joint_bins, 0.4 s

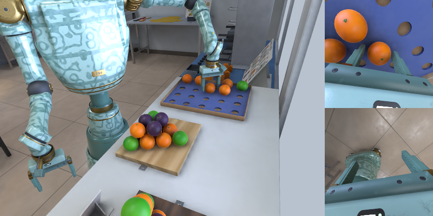R joints 5 -1 8 85 32 -105 25, 360 -282 767, 0 0 -100, 0 -100 0, 110. L joints 34 85 -73 98 93 -58 13, 287 514 887, -1 0 -100, -33 -95 1, 68. Torso joints 450. Base. Camera 1024 -159 1385, -75 39 -53, 49 87 -6

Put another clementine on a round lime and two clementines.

128 128 128 128 128 128 128 255 128 128 128 127 128 129 127 116 128 128 128 128
